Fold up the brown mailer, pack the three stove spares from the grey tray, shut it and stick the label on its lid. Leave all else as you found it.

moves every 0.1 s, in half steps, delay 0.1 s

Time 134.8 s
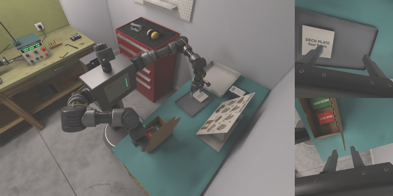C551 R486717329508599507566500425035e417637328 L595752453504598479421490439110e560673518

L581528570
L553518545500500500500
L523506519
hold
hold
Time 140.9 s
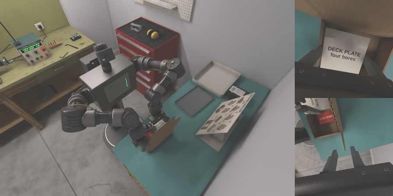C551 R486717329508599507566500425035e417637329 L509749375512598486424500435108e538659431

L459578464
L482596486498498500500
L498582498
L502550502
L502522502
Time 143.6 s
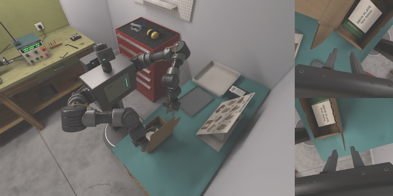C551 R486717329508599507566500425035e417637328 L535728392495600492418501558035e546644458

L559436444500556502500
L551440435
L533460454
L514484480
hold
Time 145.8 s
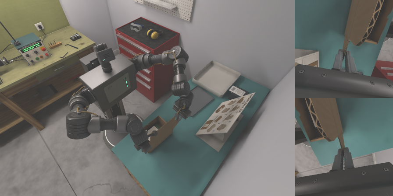C551 R487729329506599508566502425002e420644325 L545729379491599495435498576003e542647445

R498500502500506498500 L498498500500492500500
R494500512498538500500 L489498507502460500500
R487500523498576500500 L477498515502426498500
R486500536498602500500e488504492 L466500520500400498500
R491500543498610498500e500502498 L459500517500390498500
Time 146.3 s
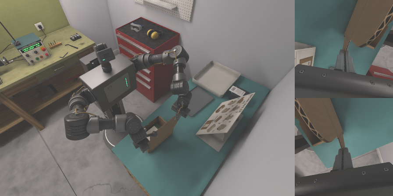C551 R486729331508600506546501411002e419645323 L543729381493599493418498558002e544647448

R498502544498608498500e514500507 L457500510500392498500
R505502540500604498500 L459500501500396498500e490490492
R510502537499596496500 L462502494496404499500e480482486
R515504529496586493500 L467502491493414497500e482486482
R519508522491572488500 L477506487486426493500e490498484
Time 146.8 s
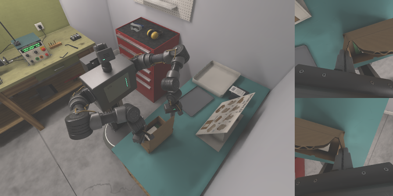C551 R485729342510599494453499412002e423645326 L533730383505599489406501466002e543647448

R524512515485560481500e529484530 L486510485479438490500e495504489
R526516504480542476500e523482530 L496514482472454486500
R526522496475526471500e524492523 L505520485469470480500
R524528488468512468500e531506518 L511528485465484473500
R521534485464504467500e539512520 L515534484462494470500
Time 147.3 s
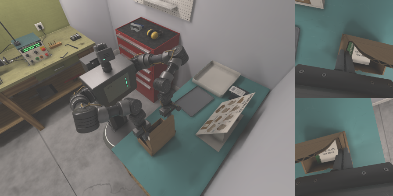C551 R491733343523593473423501437002e430643331 L531733379524594474428499430002e543648446

R521540483462498466500e551520525 L517538484462498466500
R521542483462498466500e566526536 L519542485464498467500
R521540483464498469500e575526553 L517540486466498469500e477526444
R519538483467498473500e581524568 L515538486469498472500e463520435
R511532487472496478500e575526569 L510534492476502477500e457518436
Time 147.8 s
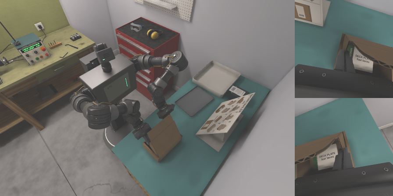C551 R496742339547571448424504436002e445649341 L535742376549571449430497429002e539654435

R506526492478496484516e567524571 L505528495483504479500e455516438
R503514497486498491500 L502516500491502488500e468510460
R502506500 Le488504484
hold
L500502498
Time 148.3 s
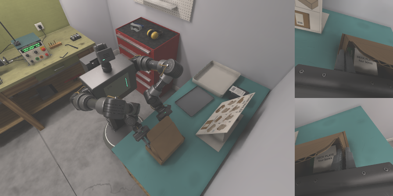C551 R497746338556558440425503433017e454652351 L536746375556558441429498430002e532656427

hold
R496496501503500503500
R481480517511500512500
R464462531521500520500
R445450521527496519500 L500502500
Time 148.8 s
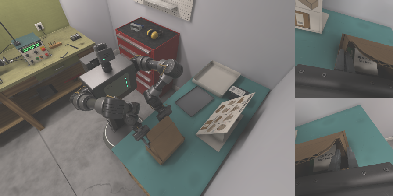C551 R495744340552563443425502434018e449646348 L536746375556558441429498430002e532656426

R434442500527492512482
R438432489529490510500
R452422498531488509500
R475416516533486509500e355462449
R497418531533486509500
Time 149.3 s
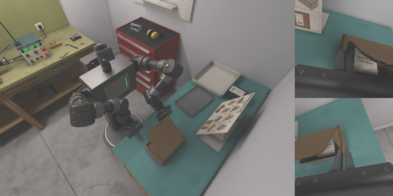C551 R482728341548580463429511430000e414634330 L536746375556558441429498430002e533656427

R527436547533486511500
R552462556531486511500
R569486562525490509500
R578500562515494505500e568506528
R582508564e583504541
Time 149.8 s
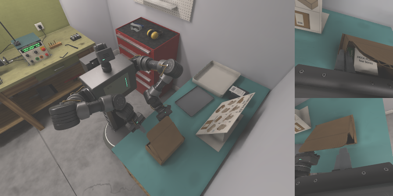C551 R491717354544589488435522427000e415633331 L536746375556558441429498430002e532656426

R579510558e580506544
R552508540e554506531
R522504516e521502512
hold
hold
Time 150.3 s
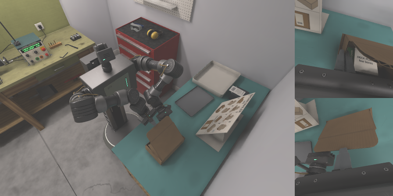C551 R504718363543590490436523427000e426634338 L536746375556558441428498430002e532656426

hold
hold
hold
R500498498
hold
hold
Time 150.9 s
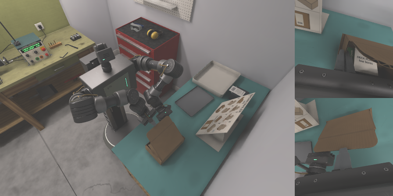C551 R504718363544589490436523427000e426634337 L536746375556558441429498430002e532656427

hold
R505506493502498500500
R506512490
R499522496500498498500
R493524506498498498500 L500502500500500502516
R493520506
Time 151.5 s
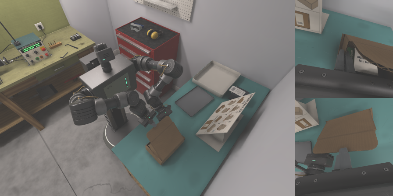C551 R504721363545589491437524426000e426636336 L536746375556558441429498430002e532656426

R497512503498500500500
hold
L497496503502500502500
L481480517510500510500
L471464535521498520500
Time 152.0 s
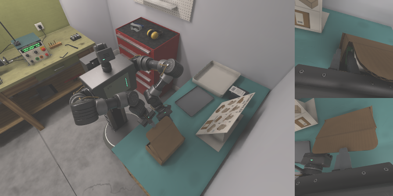C551 R503722363545589490437524426000e427636336 L535745376554561443429498430018e533654428

L497460552520500524500
L537470557515504523500
L569482544514508528500e602508664
L580488519515510531500
L579490486516510535500
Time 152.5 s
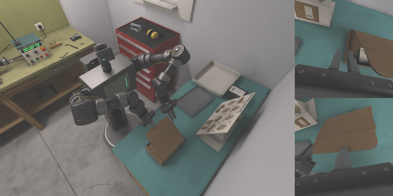C551 R503723363545589490437523426000e427636336 L541739386540578451428494431018e547649451

L572496463516510535500
L561500445514512534500
L555508436516512533500
L546514430516510533500
L534518423516510533540
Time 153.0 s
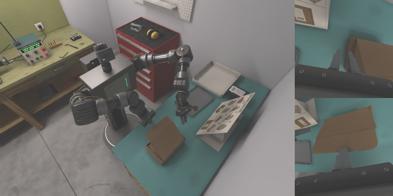C551 R503723363545589490437523426000e427636336 L559739374508592462426480436018e555659460

L520526414511506522540
L509532404505504511540
L499538396501500504540
L491540395500498500526
L472542402
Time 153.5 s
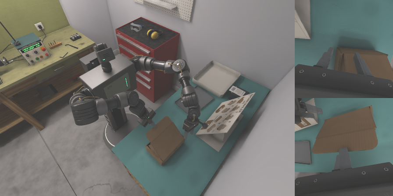C551 R503723363545589490437523426000e427636336 L561747350495594467426474438062e545670433

L451542409
L433542419
L423542429
L417546449
R500504500500500498500 L419550469
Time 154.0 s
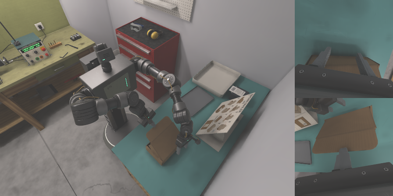C551 R503723363545589490437524426000e427636336 L545758332496594467426475437069e530680415

R495520505495500495500 L442538490
R490538510492500492500 L470524503
R490554512490500490500e531514511 L495514505498500498500
R495562507490500490500 L499518504495502497500
R502568500490500492500 L498520502
